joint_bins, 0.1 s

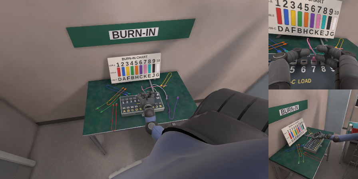R joints -23 13 -1 113 36 -24 96, 601 -508 108, 80 -52 -31, -53 -85 8, 16, tips 0 -20 159, 15 19 160, -15 17 159. Torso joints 941. Base. Head -35 50. Camera 114 -50 952, 53 -36 -77, -57 -82 0

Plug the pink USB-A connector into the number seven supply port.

128 128 128 128 128 128 128 28 128 128 128 128 128 128 128 128 128 128 128 128 128 128 128
